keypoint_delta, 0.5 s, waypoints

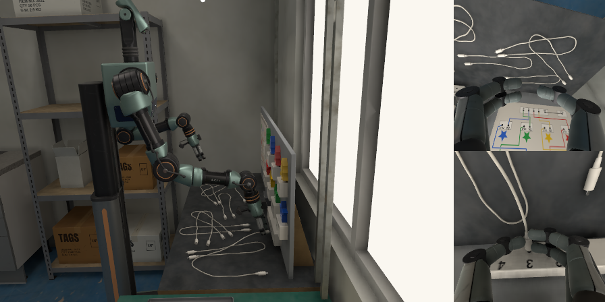R 128 691 1217, 28 96 -1, 4 0 100, 5, tips 0 -14 130, 12 6 130, -12 9 131. L -149 520 1713, 37 93 5, -13 0 99, 21, tips 0 20 129, 12 -19 131, -12 -19 131. Base. Camera 740, -1 27 96, 100 3 0

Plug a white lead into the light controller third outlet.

R514498500501499504501499495t500518487i500487491m500483489 L499500500500499505502499496t500500500i500499500m500499500 B500500500
